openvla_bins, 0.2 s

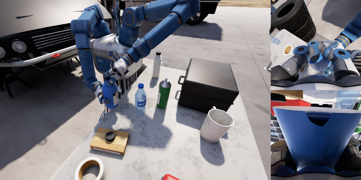R -121 39 659, 76 40 -51, 65 -47 60, 57, tips 0 -42 115, 16 36 117, -15 38 117. L -137 -63 601, -77 64 8, -21 -36 91, 10, tips 0 20 114, 15 5 111, -17 -31 117. Camera 1302, 0 -79 -61

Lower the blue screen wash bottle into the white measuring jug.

128 128 128 128 128 128 128 128 125 128 128 130 128 128 132 128 128 128 128 128 128 128 0 128 128 128 128 128 128 128 128 128
